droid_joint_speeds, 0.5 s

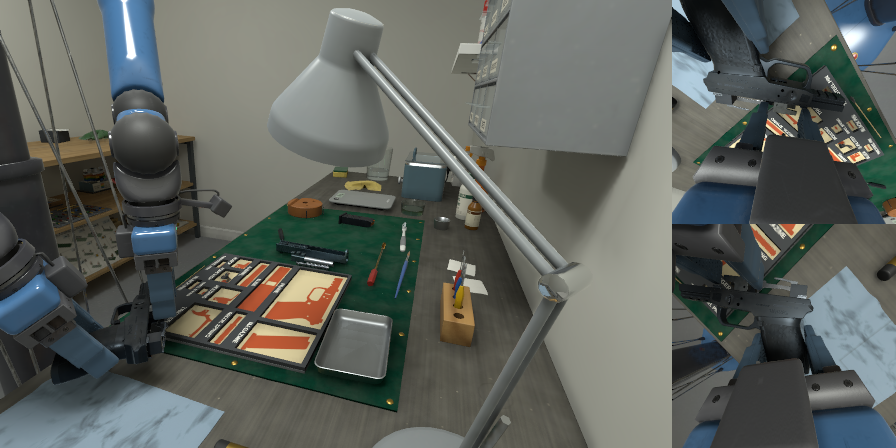R joints 26 -11 107 27 -92 -79, 399 -257 65, 26 38 -89, 82 -57 0, 55. L joints -48 24 71 0 -95 -95, 417 -155 77, 0 0 -100, -61 79 0, 44. Torso joints 845. Base. Camera 765 -539 374, -23 91 -34, 96 26 5

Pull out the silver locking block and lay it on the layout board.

[0.00, 0.00, 0.00, 0.00, 0.00, 0.00, 0.52, 0.00, -0.01, 0.01, 0.00, 0.01, 0.00, 0.96, 0.000, 0.000, 0.000, 0.000]
